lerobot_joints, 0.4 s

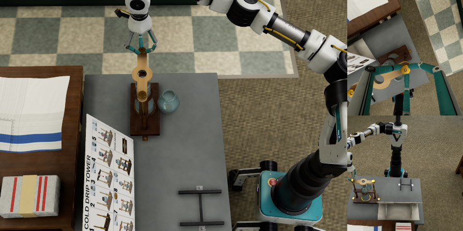R joints 103 29 -83 34 -95 103 -38, 737 -305 313, 0 0 -100, -74 -68 0, 22, tips 0 -16 198, 16 8 198, -12 13 199. Torso joints 306. Camera 561 590 1614, 2 -44 -90, -99 -10 3
{"j1.pos": 103.1, "j2.pos": 29.2, "j3.pos": -83.2, "j4.pos": 33.7, "j5.pos": -95.1, "j6.pos": 102.6, "j7.pos": -38.3, "grip.pos": 12, "thumb_x.pos": 0.0, "thumb_y.pos": -16.5, "thumb_z.pos": 197.9, "index_x.pos": 15.8, "index_y.pos": 7.8, "index_z.pos": 198.1, "middle_x.pos": -12.3, "middle_y.pos": 13.1, "middle_z.pos": 198.7, "t1.pos": 306.0}

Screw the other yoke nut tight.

{"j1.pos": 103.2, "j2.pos": 29.4, "j3.pos": -83.3, "j4.pos": 34.2, "j5.pos": -95.3, "j6.pos": 102.7, "j7.pos": -32.0, "grip.pos": 15, "thumb_x.pos": 1.0, "thumb_y.pos": 7.5, "thumb_z.pos": 189.1, "index_x.pos": -25.8, "index_y.pos": -0.1, "index_z.pos": 180.1, "middle_x.pos": 14.7, "middle_y.pos": -18.9, "middle_z.pos": 181.6, "t1.pos": 306.0}
